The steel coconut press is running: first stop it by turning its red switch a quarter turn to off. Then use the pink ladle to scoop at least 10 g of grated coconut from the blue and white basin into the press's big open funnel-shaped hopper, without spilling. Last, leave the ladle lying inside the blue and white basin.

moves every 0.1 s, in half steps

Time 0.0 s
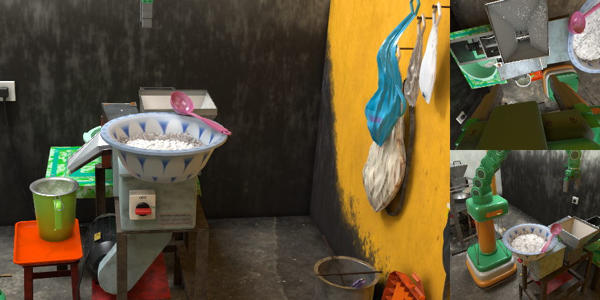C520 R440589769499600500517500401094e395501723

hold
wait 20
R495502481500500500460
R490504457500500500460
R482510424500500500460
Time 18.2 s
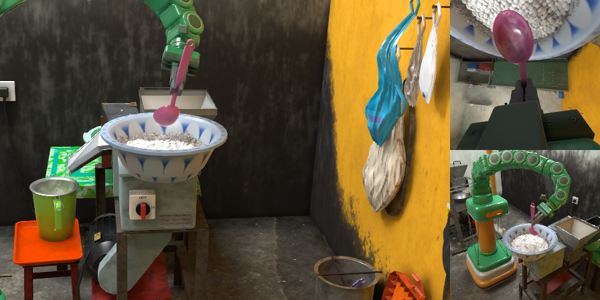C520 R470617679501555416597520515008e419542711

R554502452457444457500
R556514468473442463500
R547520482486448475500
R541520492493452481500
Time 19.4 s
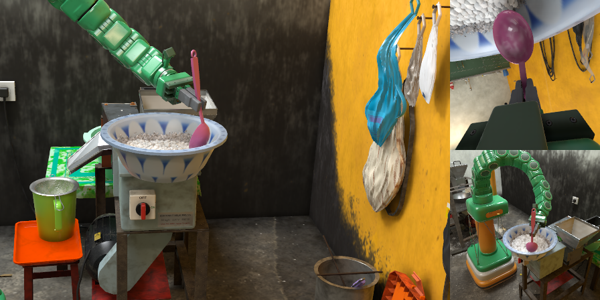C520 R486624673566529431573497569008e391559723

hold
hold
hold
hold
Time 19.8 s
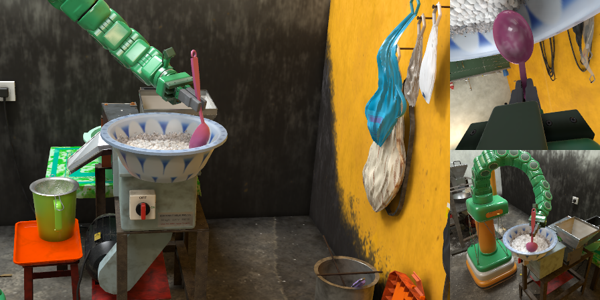C520 R486624673566529431573497569008e391559723

hold
hold
hold
hold
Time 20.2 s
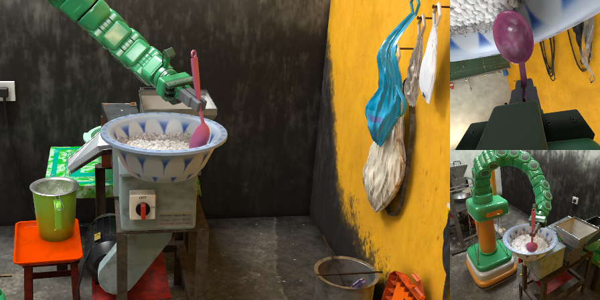C520 R486624673566529431573497569008e391559723

hold
hold
hold
hold
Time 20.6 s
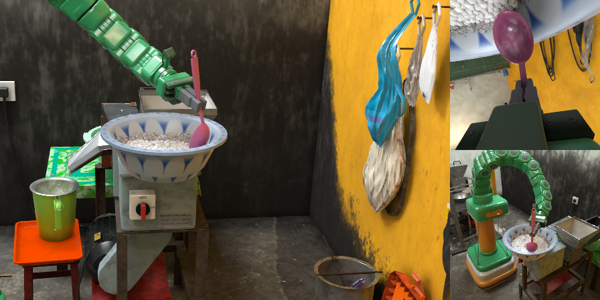C520 R486624673566529431573497569008e391559723

hold
hold
hold
hold
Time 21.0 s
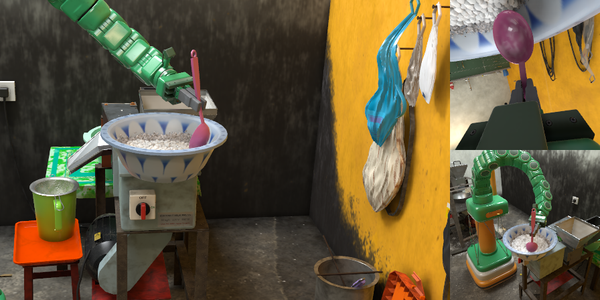C520 R486624673566529431573497569008e391559723

hold
hold
hold
hold
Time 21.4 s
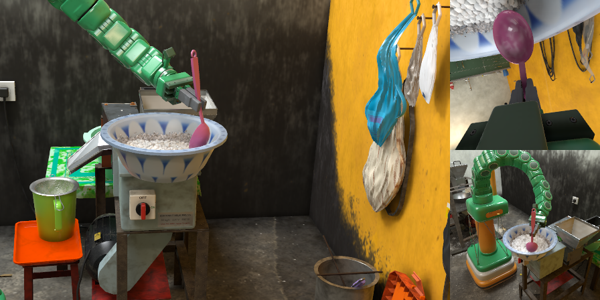C520 R486624673566529431573497569008e391559723

hold
hold
hold
hold
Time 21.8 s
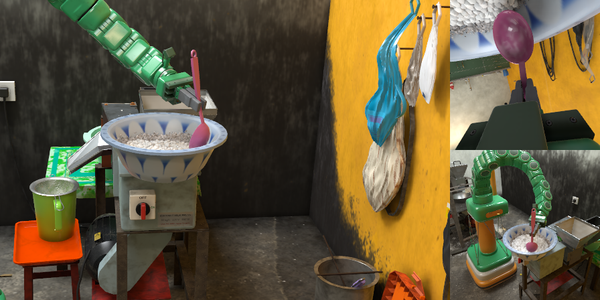C520 R486624673566529431573497569008e391559723

R498506500502500501500
R497514503e509494504
R496522507503500503500e516494508
R492532510504500507500e520492507
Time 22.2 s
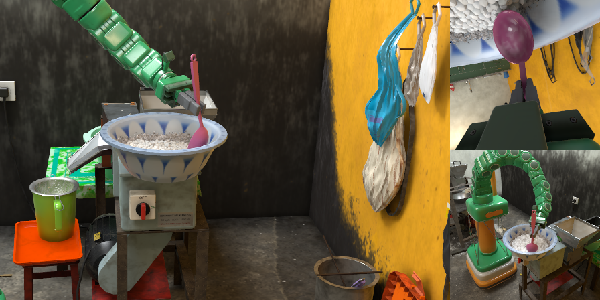C520 R485628674566532432573497569008e393558723

R489534513506500509500e518490508
R486530512508500508500e514488507
R482524512508502508500
R479518515509502510500
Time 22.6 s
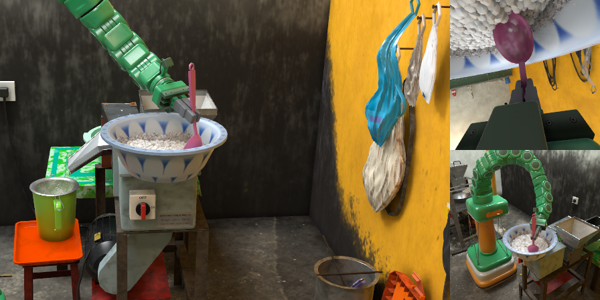C520 R482634677563539433573498568009e395556725

R478514520506500509500
R476510520506500509500
R474508521508500508500
R475508523509500510500
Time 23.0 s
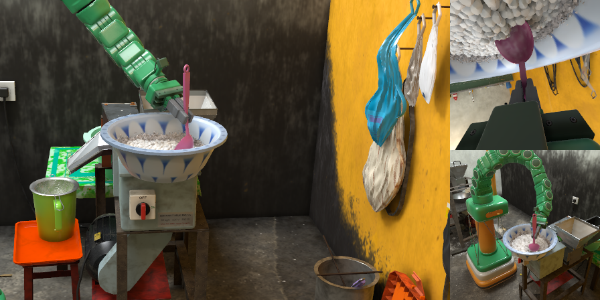C520 R477636681562545435573498568009e393553728

R473508525509500510500
R475508523509500510500
R481510515512502516500
R486514510518500522500
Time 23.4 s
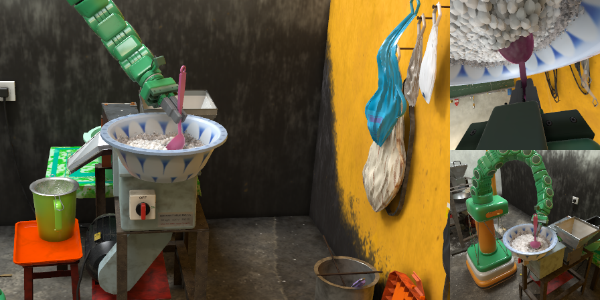C520 R473637685557555439573500568009e392548728

R494522501526500531500
R503528495532500538500e578432421
R508532492535500541500e589438402
R510532491535500543500e596448388
